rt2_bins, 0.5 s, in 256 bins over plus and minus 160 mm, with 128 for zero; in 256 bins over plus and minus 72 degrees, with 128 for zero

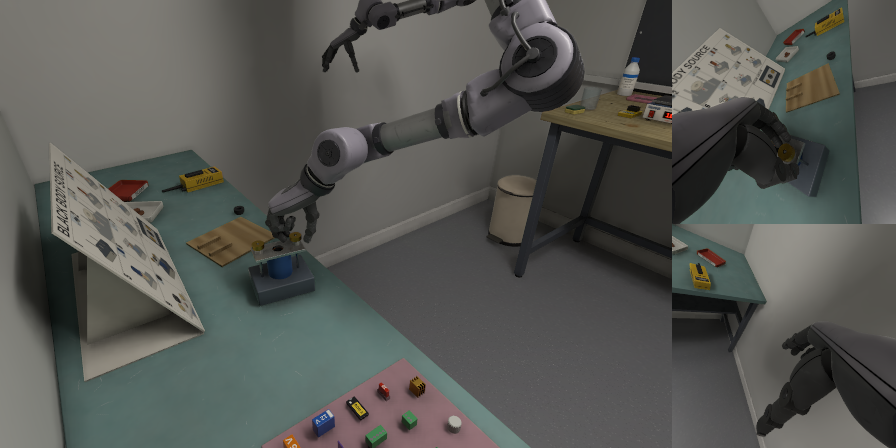R 402 -424 293, 0 0 -100, 100 0 0, 96, tips 15 -12 123, 26 105 124, 5 106 125, -16 106 122, -40 102 103. L 284 430 121, -1 0 -100, -100 6 1, 33, tips 15 -23 124, 23 -71 125, 5 -71 126, -11 -40 66, -27 -37 59. Base. Camera 14 1092 564, 23 -83 -51, -97 -26 -2

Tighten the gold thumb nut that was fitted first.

0 128 128 128 128 128 128 0 128 128 128 128 128 128 128 128 128 128 128 128 128 128 128 129 129 128 128 128 211 168 128 128 128 128 128 128 128 128 128 128 128 128 128 128 128 128 128 128
